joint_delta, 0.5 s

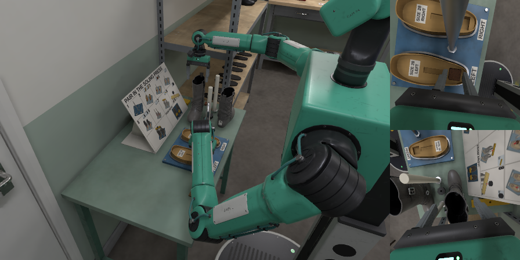R joints 68 62 -68 70 -90 90 -87, 624 -539 225, -5 18 -98, 100 6 -4, 91. L joints 33 -1 -63 90 -144 88 159, 445 -172 58, 1 -30 -95, -100 -1 0, 37. Torso joints 703. Base. Camera 198 667 906, 26 -73 -63, -93 -36 4

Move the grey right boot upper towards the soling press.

R466490494483497459490460 L519614475659505552424489 B500500500
